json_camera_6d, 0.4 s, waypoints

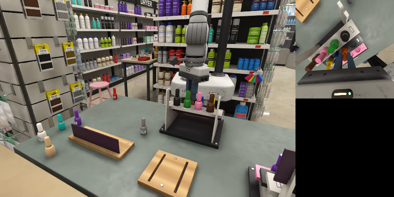R 168 -8 629, 2 93 38, -46 -33 82, 14. Base. Camera 366, -1 -93 -38
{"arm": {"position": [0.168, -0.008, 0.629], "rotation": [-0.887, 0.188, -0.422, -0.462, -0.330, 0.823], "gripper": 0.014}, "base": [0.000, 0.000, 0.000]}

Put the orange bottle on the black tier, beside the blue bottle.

{"arm": {"position": [0.168, 0.000, 0.632], "rotation": [-0.887, 0.188, -0.422, -0.462, -0.330, 0.824], "gripper": 0.000}, "base": [0.000, 0.000, 0.000]}
